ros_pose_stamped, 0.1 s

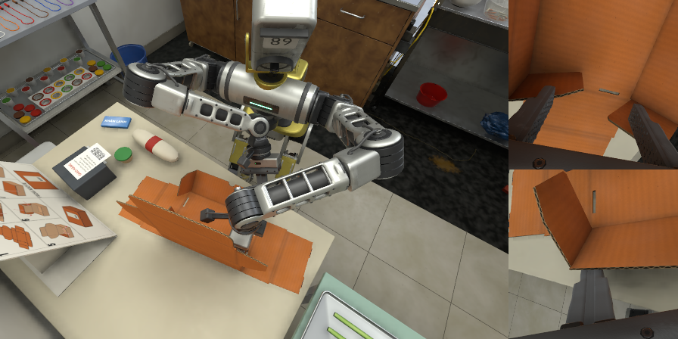R 327 101 48, 51 35 -79, 19 -94 -29, 0. L 469 106 89, -8 0 -100, -99 -6 8, 78. Base. Camera 642 175 728, -48 -17 -86, -38 93 3
right_pose: {position: {x: 0.3272, y: 0.1010, z: 0.0483}, orientation: {x: -0.944, y: -0.053, z: -0.277, w: 0.170}}
right_gripper: {position: 0.0000}
left_pose: {position: {x: 0.4686, y: 0.1056, z: 0.0887}, orientation: {x: 0.729, y: -0.683, z: -0.030, w: 0.030}}
left_gripper: {position: 0.0781}
base: {forward: 0.0000, left: 0.0000, turn_left: 0.000}

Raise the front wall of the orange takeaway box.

right_pose: {position: {x: 0.3498, y: 0.1003, z: 0.0533}, orientation: {x: -0.944, y: -0.054, z: -0.279, w: 0.167}}
left_pose: {position: {x: 0.4683, y: 0.1066, z: 0.0784}, orientation: {x: 0.727, y: -0.684, z: -0.042, w: 0.041}}
left_gripper: {position: 0.0784}
base: {forward: 0.0000, left: 0.0001, turn_left: 0.001}
